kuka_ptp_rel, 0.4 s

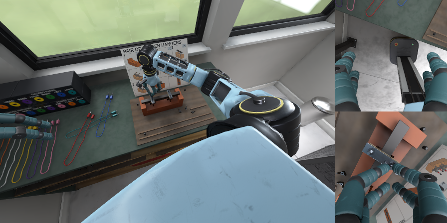R joints 50 39 -47 91 59 -103 21, 513 -233 134, 0 0 -100, 96 27 0, 3, tips 19 -10 131, 19 10 131, -19 10 130, -19 -10 130. L joints 134 58 -105 121 -59 98 -28, 361 199 379, 0 0 -100, 0 -100 0, 112, tips 19 66 131, 19 -66 131, -19 -66 131, -19 66 131. Torso joints 744. Base. Head -36 58. Camera 109 -40 629, 42 -31 -85, -59 -81 0

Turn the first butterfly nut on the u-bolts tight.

R: PTP_REL {A1 -1.06, A2 0.11, A3 1.21, A4 1.25, A5 -0.35, A6 -0.71, A7 13.14}
R: GRIP(2.1)
L: PTP_REL {A1 -0.13, A2 0.04, A3 -0.12, A4 0.15, A5 -0.18, A6 -0.19, A7 0.03}
SET_torso({t1 1.5})
